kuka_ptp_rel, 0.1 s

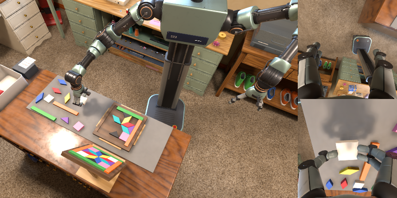R joints 7 48 68 48 -82 -9, 421 -589 962, 0 0 -100, 99 -13 0, 42, tips 0 -30 130, 12 29 131, -12 29 131. L joints -23 136 122 -61 47 -60, 411 360 1227, 0 0 -100, 0 -100 0, 126, tips 0 75 145, 12 -74 147, -12 -74 147. Torso joints 916. Base. Camera 1034 -94 2084, -54 -5 -84, -18 98 6

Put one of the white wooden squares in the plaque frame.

R: PTP_REL {A1 -0.52, A2 -2.17, A3 4.07, A4 -2.28, A5 -1.93, A6 3.77}
R: GRIP(27.2)
